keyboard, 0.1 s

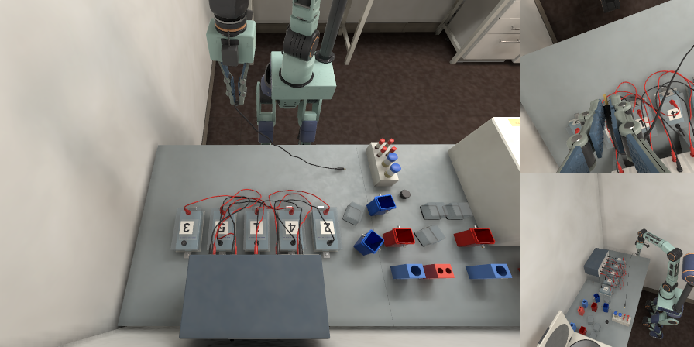R -65 477 463, -3 100 -6, 100 2 -7, 10. Base. Camera 889, 0 90 44, 100 0 0

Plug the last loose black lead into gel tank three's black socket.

> x10 B -3 -16 0.0
